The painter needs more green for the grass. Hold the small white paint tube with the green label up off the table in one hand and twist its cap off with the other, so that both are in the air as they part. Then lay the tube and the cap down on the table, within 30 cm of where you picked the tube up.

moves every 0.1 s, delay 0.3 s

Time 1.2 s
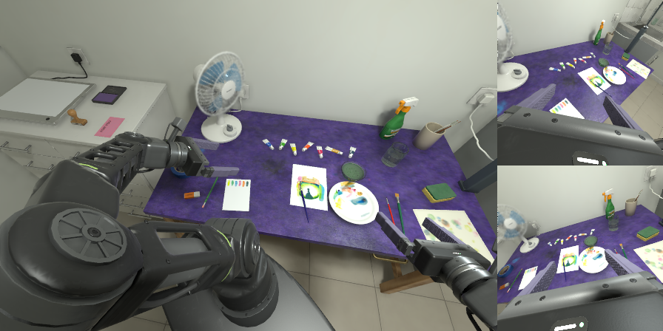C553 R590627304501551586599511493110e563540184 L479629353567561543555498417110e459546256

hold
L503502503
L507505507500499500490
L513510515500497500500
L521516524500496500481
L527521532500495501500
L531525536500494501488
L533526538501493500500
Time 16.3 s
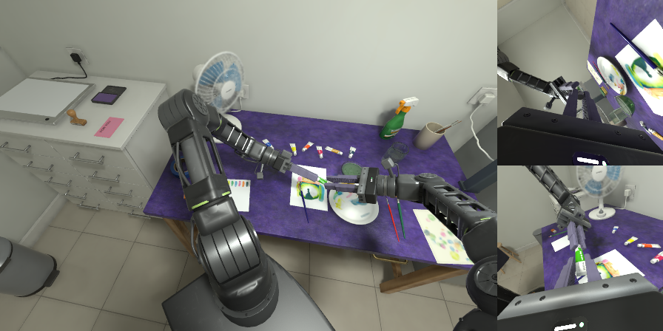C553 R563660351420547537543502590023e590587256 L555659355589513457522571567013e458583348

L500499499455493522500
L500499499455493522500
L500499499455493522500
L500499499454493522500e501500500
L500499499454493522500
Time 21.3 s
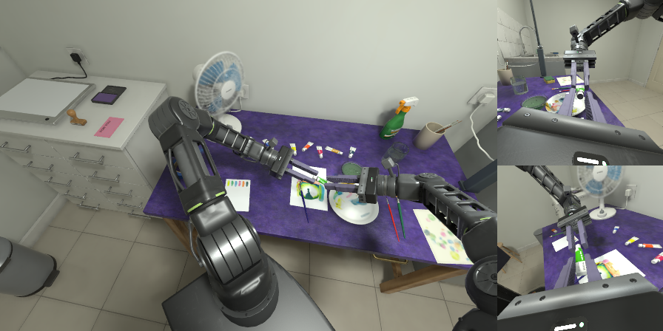C553 R563659351420547537542502591023e590587256 L555659355589513457455531416024e451587346

L500499498546506478500
L500499499546507478500e484521495
L500499499546507478500
L500499499546507478500
L500499498546507478500
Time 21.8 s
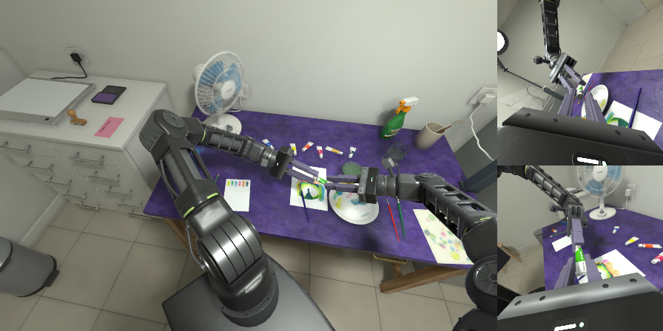C553 R563659351420547537542502591023e591587256 L555659355589513457477596482024e443594344

L500499498545507478500
L500499498545506478500
L500499499542506479500
L500499499534505484500
L500500499522503489500
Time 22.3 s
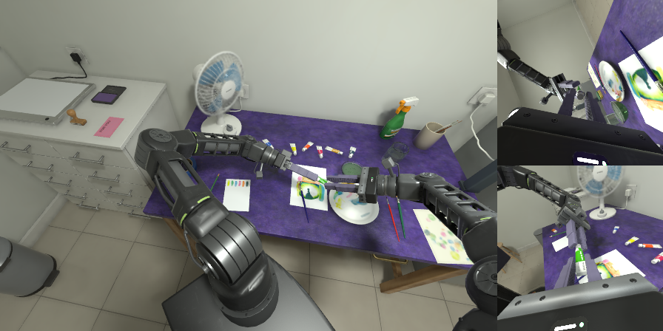C553 R563659351420547537542502591023e591587256 L555659355589513457520575563024e436606341

L500499498510501495500
hold
L500499498500500500500
L500499499
L500499499500500500496
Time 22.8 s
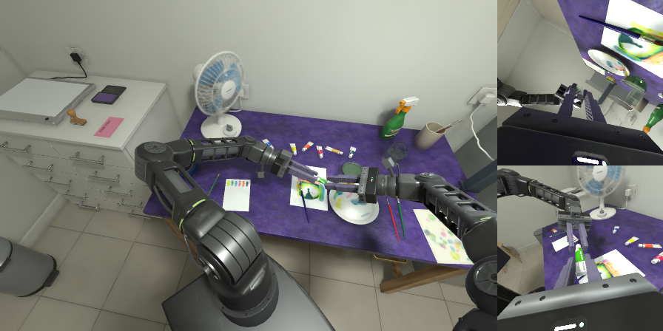C553 R563659351420547537542502591023e591587256 L555659355590513457536534587024e432615338

hold
hold
L499499499500500500496
hold
L500499499500500500496
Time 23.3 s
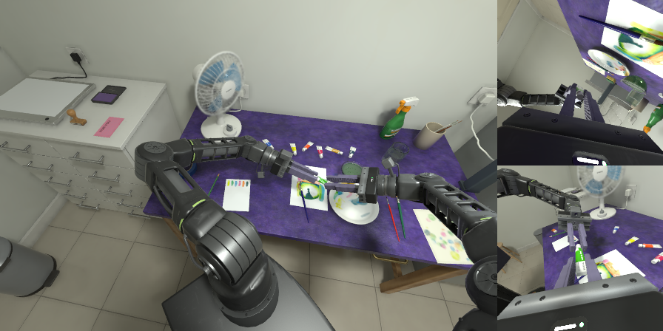C553 R563659351420547537542502591023e591587256 L555659355590513457537534587020e432615338

hold
L500499499500500500497
hold
L500499498500500500497
L500499498497500502497
L500499499488498506497
L500499499476496511497
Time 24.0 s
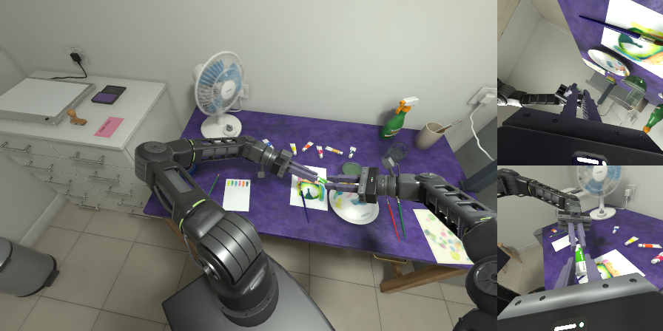C553 R563659351420547537542502591023e591587256 L555659355590513457537534587013e432615338

L500499498464495517497
L500499498457494521497
L500499499455494522497
L500499499455494522497
L500499499455494522497
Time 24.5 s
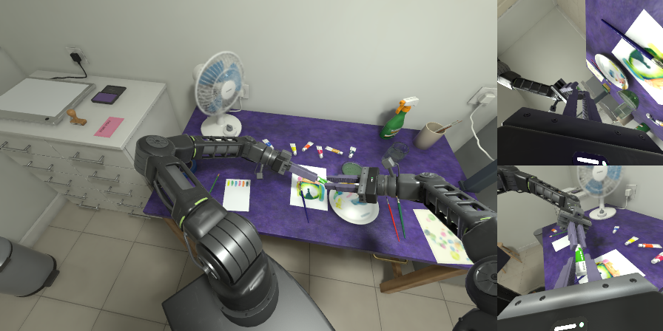C553 R563659351420547536542502591023e591587256 L555659355590512457524567570013e434609340

L500499499454493522497e514481506
L500499499454493522497
L500499499455494522506
L500499499455494522500e514485504
L500499499454493523500
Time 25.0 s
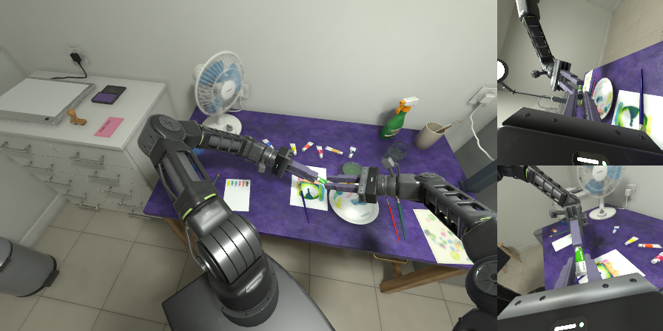C553 R563659351420547537542502591023e590587256 L555659355589512457482598491013e442597344

L500499499454493523500
L500499499455493522500
L500500499455493522500
L499499499454493522500e513492503
L499499499454494522500
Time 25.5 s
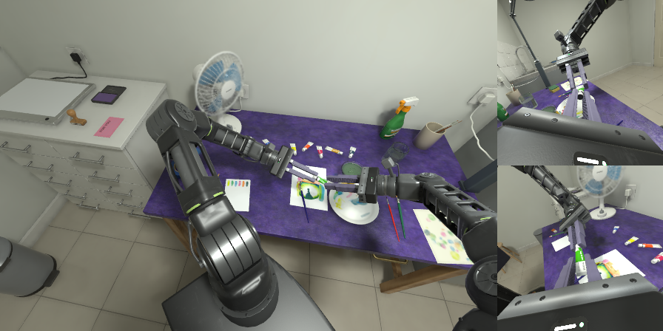C553 R563659351420547537542502591023e590587256 L555658355589513457456541420013e450588346

L499499499455494522500
L499499499455493523500e510493501
L499499499454493523500
L499500499454493522500
L499499499455494522500
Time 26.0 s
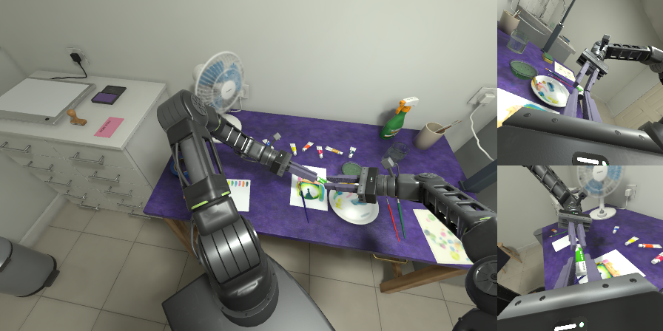C553 R562659351420547537542502591023e590587256 L555659355589512457469448420013e458583348

L499499499455494522500
L499499499454493523500
L498499499454493523500e507497500
L498499500458494520500
L498499500467495516500
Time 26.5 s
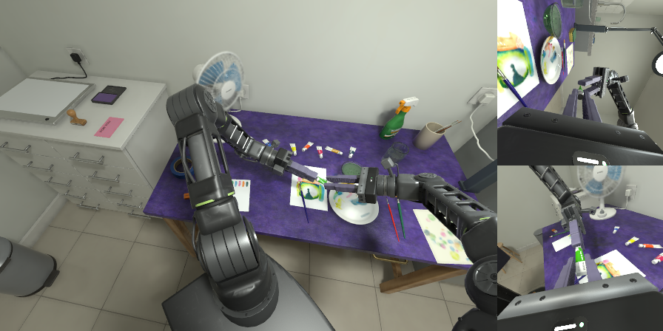C553 R562659351419547536542502591023e590587256 L554659355589512457509401491013e464579348

L500498498478497511500
L500499498489499505500
hold
hold
hold
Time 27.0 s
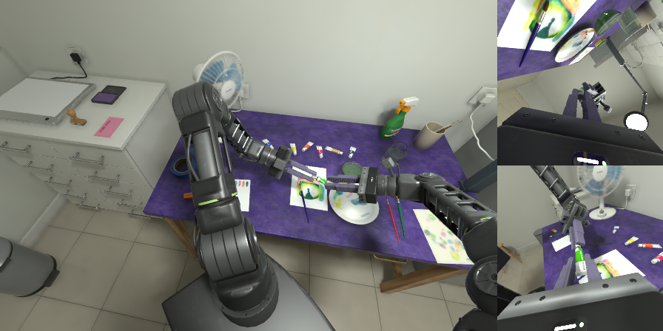C553 R563659351420547537542502591023e590587256 L554658355590513458537426557013e468577348

L494498502501500500509
L486497506
L477498511505496500500
L472500516510492500500
L472504518516489502500
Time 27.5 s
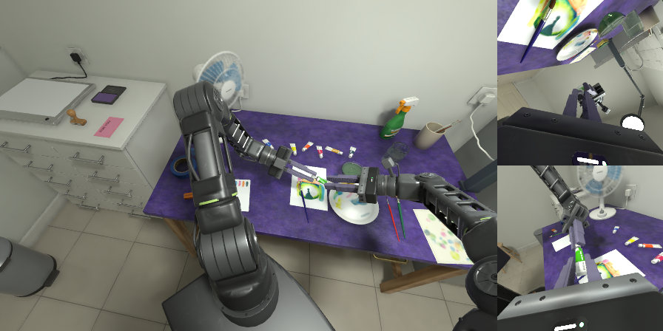C553 R563659351420547537542502591023e590587256 L553658356590513457538428558013e467577348

R499500499 L477507519521486504500
R497501500500501500500 L479508518524485507500
R493502502500503499500 L479509517524486509500
R489505505500505499500 L479510517523488512500
R484508508500507499500 L479510517522490514500
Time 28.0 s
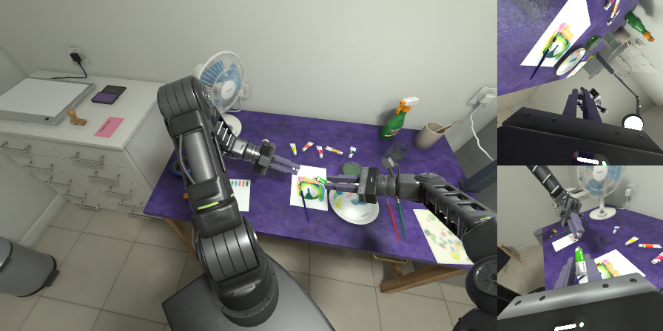C553 R563659351420547536542502591023e591587256 L540660365595523477532417546013e462570342

R478511512500510499500 L478509517522492517500
R473513514500513498500 L477509517521493519500
R470515515499514498500 L476510516519494521500
R470516516499515498500 L476510515518496523500
R470516516500515498500 L476509515516498524500
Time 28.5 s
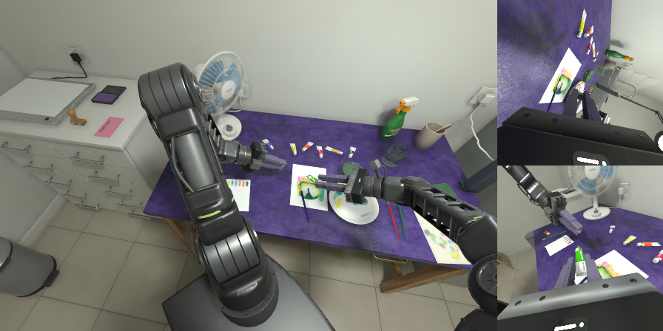C553 R555663355425548545552502585023e589584256 L528666375587548513546412515013e462557330

R470516516500514498500 L476508515514500525500
R471517515499514499500 L475508514511501527500
R473517514499513499500 L476508514508502527500
R478516509500510499500 L478508511505503524500
R482516505500506499500 L480507509503503521500
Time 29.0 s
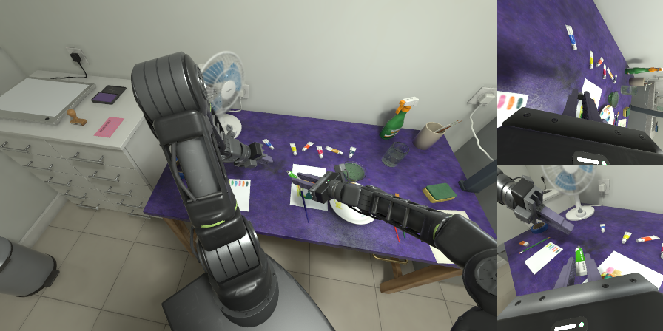C553 R538673365441551562573501568023e586583258 L514672385559572537579439493013e467548320

R488511505500504500500e529577487 L483506507502503518500
R494506506501504500500e515558490 L488505506501501513500e506501505
R497506504501503500500e503531497 L493502503e508501503
R496508502e499518502 L497500501500499502500
R496508501500501500500e498515502
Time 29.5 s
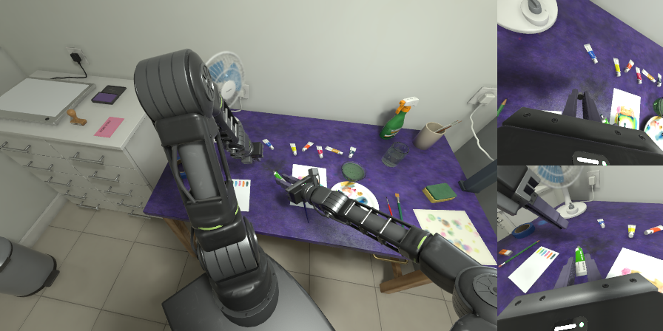C553 R526682370452553570583501556023e598610256 L503676391526587542596478484013e470546318

R496507501e497513501
R498503500500501500500e498508501
R499500499e499502501
Re499500501
hold
